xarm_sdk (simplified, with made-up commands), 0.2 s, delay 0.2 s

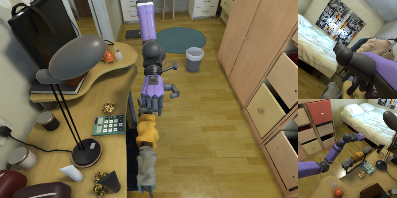R 676 65 932, 45 2 -89, 89 -1 45, 0, tips 62 56 51, 18 51 120, 6 36 87, -9 32 79, -20 33 72. Base. Camera 1018 61 1395, -66 -5 -75, -1 100 -6
arm.set_servo_cartesian([676.0, 64.6, 932.2, 153.2, -1.4, 89.8])
arm.set_gripper_position(0)
arm.move_thumb(62.5, 56.3, 50.8)
arm.move_index(17.6, 50.6, 119.5)
arm.move_middle(6.2, 36.4, 86.8)
arm.move_ring(-8.7, 31.8, 78.5)
arm.move_little(-20.1, 32.6, 72.4)
base.move(0.0, 0.0, 0.0)

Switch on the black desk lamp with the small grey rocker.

arm.set_servo_cartesian([697.4, -20.8, 892.1, 146.1, 0.4, 74.5])
arm.move_thumb(62.4, 56.2, 50.7)
arm.move_index(17.4, 50.5, 119.7)
arm.move_middle(6.1, 36.2, 87.5)
arm.move_ring(-8.7, 31.7, 78.3)
arm.move_little(-20.0, 32.6, 72.3)
base.move(-0.1, -0.1, 0.0)
